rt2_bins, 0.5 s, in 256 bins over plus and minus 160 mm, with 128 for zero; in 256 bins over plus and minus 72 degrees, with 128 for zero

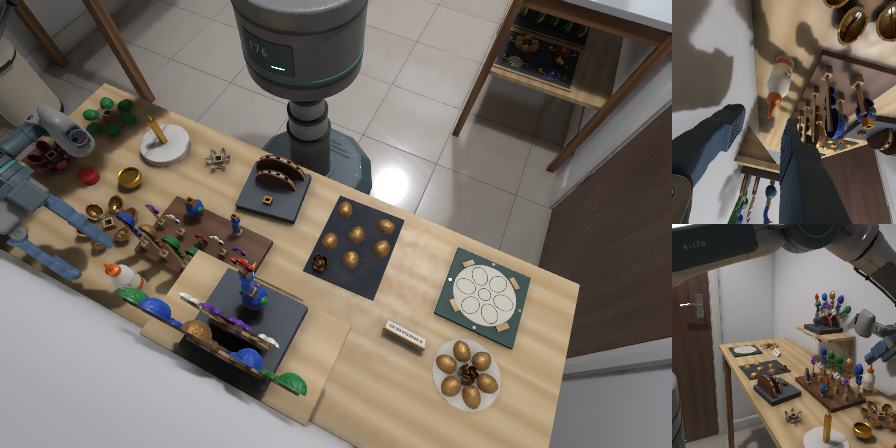R 746 85 140, -2 67 -74, -100 -1 1, 48. Base. Camera 772 521 699, -40 -20 -89, -49 87 3

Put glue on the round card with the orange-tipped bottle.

0 128 136 82 128 128 128 118 128 128 128
